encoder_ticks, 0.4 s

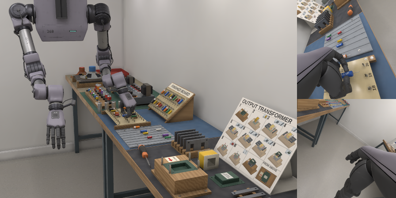R joints 26 -12 61 164 51 -172, 620 -38 901, 0 -1 -100, 100 0 0, 96, tips 15 -12 123, 26 105 124, 5 106 125, -16 106 122, -40 102 103. L joints -38 5 117 -14 -59 37, 212 330 858, -20 -5 -98, -85 -48 20, 2, tips 15 -34 108, 22 -56 109, 5 -45 62, -12 -42 56, -28 -39 51. Torso joints 606. Base. Camera 2176 -24 1516, -94 23 -27, 24 97 1
2349,1909,2744,3913,2633,86,96,15,-12,123,26,105,124,5,106,125,-16,106,122,-40,102,103,1612,2106,3381,1892,1377,2469,2,15,-34,108,22,-56,109,5,-45,62,-12,-42,56,-28,-39,51,606,0,0,2048

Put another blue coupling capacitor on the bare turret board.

2349,1909,2744,3912,2633,86,96,15,-12,123,26,105,124,5,106,125,-16,106,122,-40,102,103,1535,2095,3408,1936,1419,2385,0,16,-39,105,21,-50,106,5,-45,62,-12,-42,56,-27,-39,52,606,0,0,2048
